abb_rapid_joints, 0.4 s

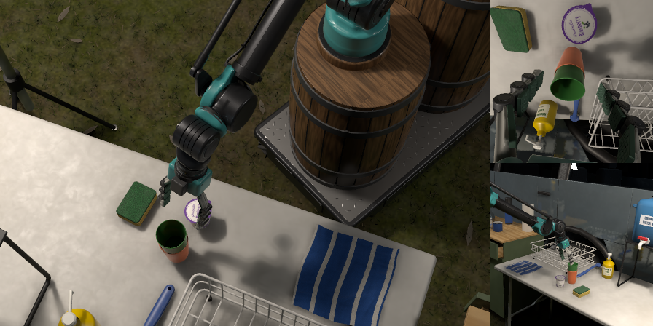R joints -11 23 120 1 71 -3, 895 101 172, 32 8 -94, -24 97 0, 86. Camera 1165 700 1891, -24 -32 -92, -76 65 -3
MoveAbsJ [-11.4,22.8,119.9,0.8,70.8,-2.9], vmax, fine, tool0;
g_MoveTo 85.6;

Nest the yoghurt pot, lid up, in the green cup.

MoveAbsJ [-11.2,17.3,127.3,0.2,70.4,-0.5], vmax, fine, tool0;
